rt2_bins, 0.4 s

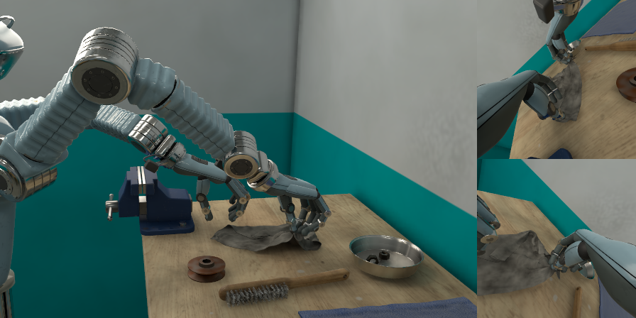R 440 -604 70, 0 0 -100, 90 -43 0, 0, tips 16 83 125, 24 91 128, 7 92 128, -11 90 122, -28 93 107. L 417 -422 62, 1 -2 -100, -60 80 -2, 35, tips 16 -63 128, 25 -114 128, 7 -115 128, -11 -115 123, -28 -117 107. Camera -475 -1027 500, 81 51 -27, 54 -84 3

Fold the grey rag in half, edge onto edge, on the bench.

0 127 128 120 128 128 128 255 128 128 128 128 128 128 128 128 128 128 128 128 128 128 128 129 121 116 128 127 118 172 128 127 128 128 128 128 128 128 128 128 128 128 128 128 128
